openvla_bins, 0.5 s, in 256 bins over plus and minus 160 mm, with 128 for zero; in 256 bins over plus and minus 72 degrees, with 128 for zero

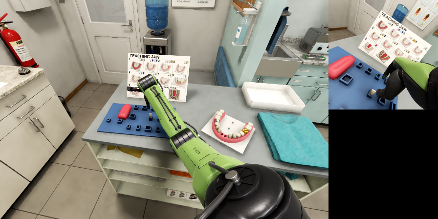R -81 -31 831, -5 74 67, 12 -66 74, 19, tips 15 23 124, 15 71 125, 6 44 74, -10 41 65. Base. Head -42 42. Camera 663, 0 -74 -67

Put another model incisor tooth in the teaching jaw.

129 169 164 128 126 127 52 128 128 128 128 128 128 128 128 128 128 128 128 128 128 128 128 128
